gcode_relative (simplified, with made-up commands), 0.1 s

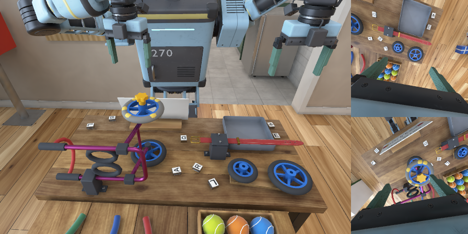R 420 -123 1161, 0 0 -100, 29 96 0, 102. L 510 332 1168, 0 0 -100, 0 100 0, 110. Base. Camera 1026 21 1407, -80 -1 -61, -1 100 -1

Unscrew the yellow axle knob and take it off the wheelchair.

T1 G91 G1 X3.1 Y1.5 Z-1.7 A0.2 B0.4 C-10.2 S98.0
